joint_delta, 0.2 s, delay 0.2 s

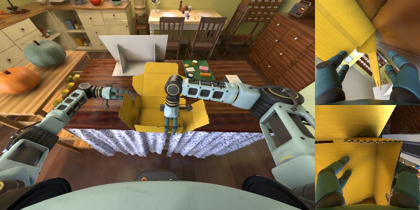R joints 78 31 -91 104 94 -90 -103, 362 -64 930, -27 1 -96, -96 6 27, 79, tips 19 -48 131, 19 48 131, -19 48 131, -19 -48 131. L joints 42 42 -44 62 137 -81 -138, 522 164 977, -2 -99 -16, 66 11 -74, 90, tips 19 53 131, 19 -53 131, -19 -53 131, -19 53 132. Torso joints 733. Base. Head -1 54. Camera 120 1 1425, 59 -1 -80, -1 -100 0

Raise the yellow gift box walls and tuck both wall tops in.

R489492496473508501479511t499489499i500500499m500498501r500490499 L578353466351477395458500t500499501i500499500r500500500 B500500500 E501500
